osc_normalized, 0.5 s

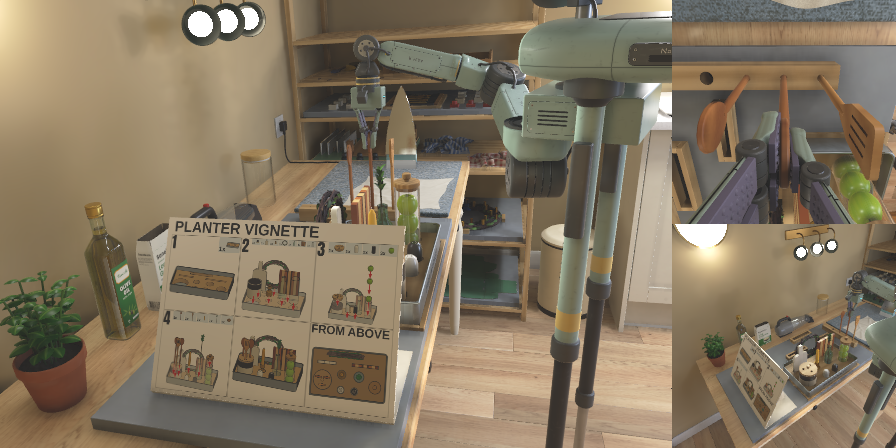R 715 -128 259, -3 8 -100, -94 -33 0, 5. Base. Camera -116 1152 625, 56 -74 -37, -81 -58 -7

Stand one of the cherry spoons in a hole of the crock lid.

[-0.308, 0.122, 0.295, 0.000, 0.000, 0.000, 1.00, 0.000, 0.000, 0.000]
